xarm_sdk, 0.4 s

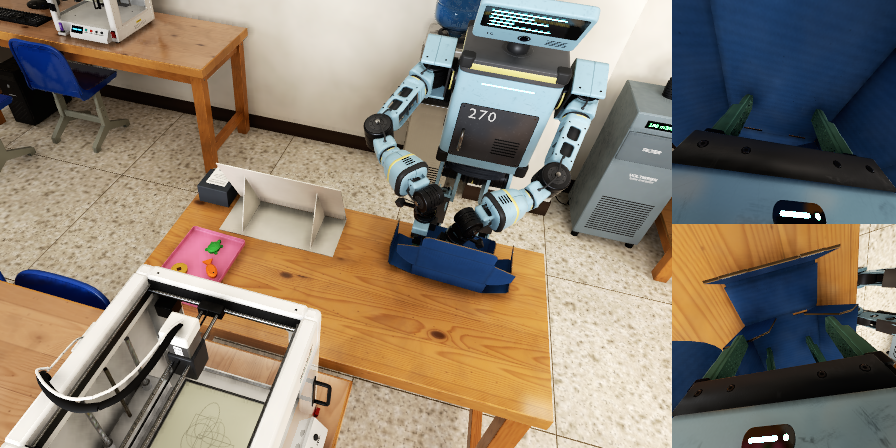R 486 -170 102, -17 -1 -99, -99 4 17, 109. L 481 -89 17, -1 -27 -96, 100 -4 0, 83. Base. Camera 1653 -191 1219, -71 -16 -69, -27 96 6
right.set_servo_cartesian([486.5, -170.4, 101.8, 170.5, -0.7, -92.5])
right.set_gripper_position(843)
left.set_servo_cartesian([481.2, -88.9, 16.8, 180.0, 15.8, 87.8])
left.set_gripper_position(642)
base.move(0.0, 0.0, 0.0)

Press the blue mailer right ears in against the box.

right.set_servo_cartesian([462.2, -170.5, 92.2, 164.6, -0.7, -92.5])
right.set_gripper_position(842)
left.set_servo_cartesian([480.2, -88.1, 2.0, 180.4, 15.6, 88.0])
left.set_gripper_position(656)
base.move(0.1, 0.1, 0.0)
